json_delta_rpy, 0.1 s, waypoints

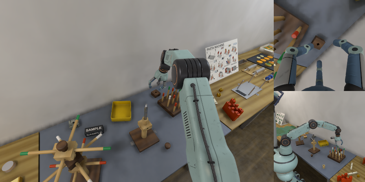R 604 -304 127, 17 5 -98, 97 19 18, 69, tips 0 -27 147, 43 25 146, -44 25 147. Base. Head -29 42. Camera 46 170 730, 65 -35 -67, -48 -88 0

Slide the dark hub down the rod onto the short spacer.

{"arm": {"position": {"x": 9.9, "y": -19.5, "z": -36.1}, "rotation": {"roll": -0.3, "pitch": -0.3, "yaw": -0.7}, "thumb": {"thumb_x": 0.0, "thumb_y": 0.1, "thumb_z": -0.9}, "index": {"index_x": -0.7, "index_y": -0.8, "index_z": 0.9}, "middle": {"middle_x": 0.7, "middle_y": -0.7, "middle_z": -0.1}}, "base": {"forward": 0.5, "left": 0.1, "turn_left": 0.0}, "head": {"pan": 0.2, "tilt": 0.0}}
